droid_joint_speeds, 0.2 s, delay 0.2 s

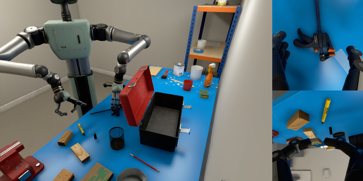R joints 72 38 -93 116 -48 -46 33, 558 -46 111, 57 28 -77, -41 91 2, 23, tips 0 -21 129, 23 102 129, 0 19 130, -23 103 129. L joints 76 60 -89 113 -71 -3 134, 459 244 87, 1 -23 -97, -99 10 -4, 124, tips 0 72 145, 23 -70 147, 0 -70 147, -23 -70 147. Torso joints 820. Camera 1376 138 714, -82 24 -51, 28 96 0

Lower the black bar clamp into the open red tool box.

[0.00, 0.00, 0.02, -0.01, -0.03, 0.02, 0.07, 0.82, 0.000, 0.000, 0.000, 0.000, 0.000, 0.000, 0.000, 0.000, 0.000, 0.000, 0.000, 0.000, -0.02, -0.02, -0.01, -0.02, 0.02, -0.02, -0.01, 0.02, 0.000, 0.000, 0.000, 0.000, 0.000, 0.000, 0.000, 0.000, 0.000, 0.000, 0.000, 0.000, 0.000]
